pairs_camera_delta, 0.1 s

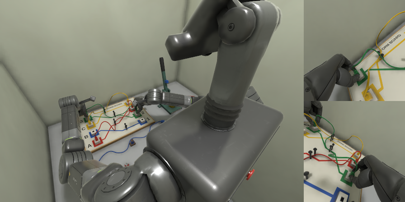R -92 63 906, -18 75 64, -55 -61 57, 0, tips 16 38 123, 17 59 126, 7 45 63, -11 43 56, -22 42 51. L -406 85 871, 5 73 68, 40 61 -68, 0, tips 18 -37 123, 16 -60 126, 7 -45 63, -10 -42 56, -22 -42 51. Base. Camera 674, 1 -78 -63

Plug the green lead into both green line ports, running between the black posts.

R: position x=+1 y=-2 z=+0 rotation rx=+0.2 ry=+0.3 rz=+0.0 thumb thumb_x=+3 thumb_y=+29 thumb_z=-14 index index_x=+4 index_y=-30 index_z=-15 middle middle_x=+0 middle_y=+0 middle_z=+0 ring ring_x=+0 ring_y=+0 ring_z=+0 little little_x=+0 little_y=+0 little_z=+0 | L: position x=+1 y=+9 z=+3 rotation rx=+0.4 ry=-7.4 rz=-4.9 grip=-1 thumb thumb_x=-1 thumb_y=-12 thumb_z=-4 index index_x=+2 index_y=+13 index_z=-5 middle middle_x=+0 middle_y=+0 middle_z=+0 ring ring_x=+0 ring_y=+0 ring_z=+1 little little_x=+0 little_y=+0 little_z=+0 | base forward=+0 left=+0 turn_left=+0.0
